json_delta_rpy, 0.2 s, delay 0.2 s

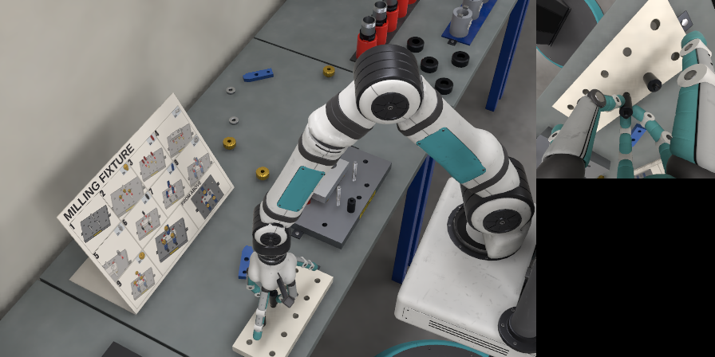R 436 178 63, 0 0 -100, 98 -18 0, 14, tips 0 -16 145, 105 -34 136, 9 13 146, -9 12 145, -105 -34 136. Base. Camera 25 975 1497, 30 -58 -76, -90 -44 -2

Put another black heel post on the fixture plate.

{"arm": {"position": {"x": -4.5, "y": -26.2, "z": 28.5}, "rotation": {"roll": 0.0, "pitch": 0.0, "yaw": 7.2}, "grip": 0.00, "thumb": {"thumb_x": 0.0, "thumb_y": 4.2, "thumb_z": -3.6}, "index": {"index_x": -4.6, "index_y": 1.2, "index_z": 2.6}, "middle": {"middle_x": -3.1, "middle_y": -3.1, "middle_z": -3.6}, "ring": {"ring_x": 3.1, "ring_y": -3.8, "ring_z": -3.7}, "little": {"little_x": 3.5, "little_y": 1.3, "little_z": 2.4}}}
